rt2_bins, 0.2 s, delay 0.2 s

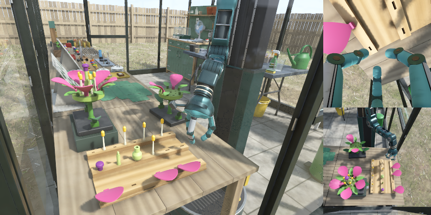R 402 224 124, 0 0 -100, -92 -40 0, 38, tips 0 -28 153, 23 14 153, -23 13 153. Base. Camera 859 647 509, -53 -74 -41, -83 56 4

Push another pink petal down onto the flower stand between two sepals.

0 128 128 128 128 128 128 190 128 128 128 128 128 128 128 128 128 169 128 128
